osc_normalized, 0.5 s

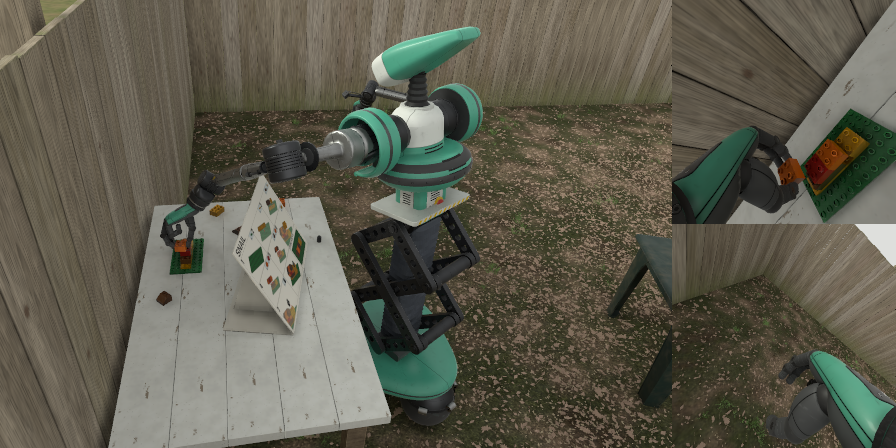R 649 -368 130, 1 0 -100, 86 -51 1, 53, tips 15 13 124, 23 80 126, 6 81 125, -10 40 66, -21 39 60. L 351 669 90, -21 17 -96, -62 -78 0, 26, tips 15 -25 124, 23 -65 125, 6 -65 125, -10 -43 56, -22 -42 51. Base. Camera -843 1176 1001, 60 -58 -55, -67 -74 5

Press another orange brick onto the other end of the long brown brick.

[0.000, 0.000, 0.000, 0.000, 0.000, 0.000, -0.10, 0.000, 0.000, 0.000, 0.000, 0.000, 0.000, 0.000, 0.000, 0.000, 0.000, 0.000, 0.000, 0.000, 0.000, 0.000, -0.055, 0.004, -0.133, 0.001, -0.003, 0.124, 0.77, 0.000, 0.000, 0.000, 0.000, 0.000, 0.000, 0.000, 0.000, 0.000, 0.000, 0.000, 0.000, 0.000, 0.000, 0.000, 0.000, 0.000, 0.000]
